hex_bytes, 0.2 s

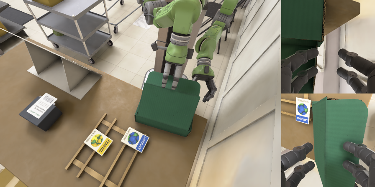R 113 456 353, -8 94 -33, 25 34 91, 50, tips 18 -33 147, 18 33 147, -18 34 147, -18 -33 147. L 269 566 343, -17 38 -91, 99 3 -17, 32, tips 19 24 147, 18 -24 147, -18 -26 147, -18 24 147. Base. Camera 1460, 0 84 54, 100 0 0

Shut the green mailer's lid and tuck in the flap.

80080080080080080099680080080080080080080080080080080080078F90E9068609607CFBF1800800800800800800800800800800800800800800800
